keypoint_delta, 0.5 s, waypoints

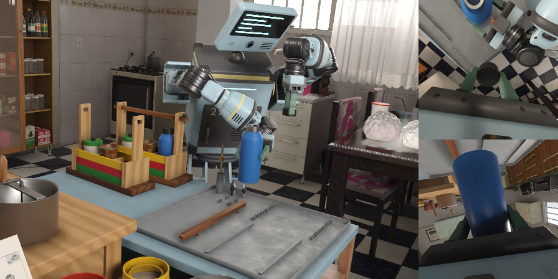R 165 393 1457, -31 26 -91, 95 0 -33, 73. L 294 244 1531, 0 100 0, -6 0 100, 46. Base. Camera 1397, 2 23 97, 100 -7 0

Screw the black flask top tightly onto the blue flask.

R500500500509499497490499503 L500500500501500490499500510 B483483457
